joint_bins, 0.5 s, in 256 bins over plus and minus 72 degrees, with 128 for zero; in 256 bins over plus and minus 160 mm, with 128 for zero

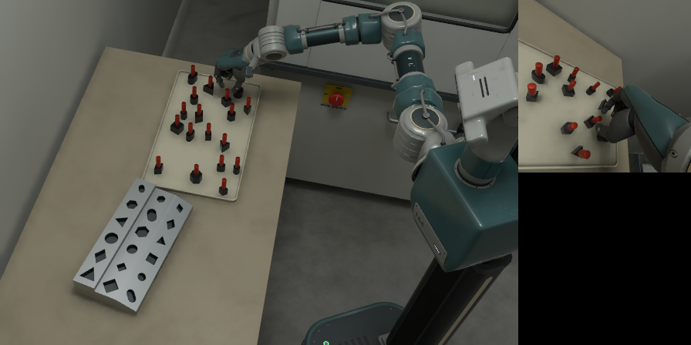R joints 86 114 -103 95 66 -41 39, 306 -673 877, 0 0 -100, 71 -71 0, 11, tips 15 28 124, 15 65 125, 6 44 74, -10 40 66, -21 39 59. Torso joints 664. Base. Camera 803 566 2213, -28 -55 -79, -94 34 10

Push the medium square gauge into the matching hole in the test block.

127 126 122 126 125 135 132 31 128 128 128 128 128 128 128 128 128 128 128 128 128 128 128 128 128 128 128
